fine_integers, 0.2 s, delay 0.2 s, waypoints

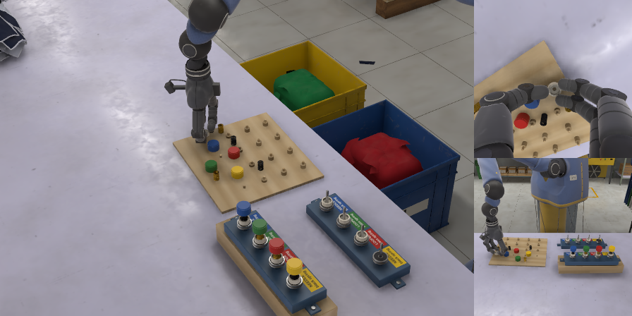R 409 -897 925, 0 2 -100, -97 -24 0, 12, tips 0 -18 158, 15 18 160, -15 15 160. Base. Camera 1848 -162 2124, -71 -32 -62, -38 92 -4
40869,-89746,92451,-24683,19228,142,1214,0,-1822,15843,1517,1763,16039,-1517,1521,15974,0,0,0

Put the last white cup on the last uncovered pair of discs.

41253,-89462,100680,-23244,20948,151,931,0,-1673,15779,1517,1507,15956,-1517,1444,15949,-1,-24,-2
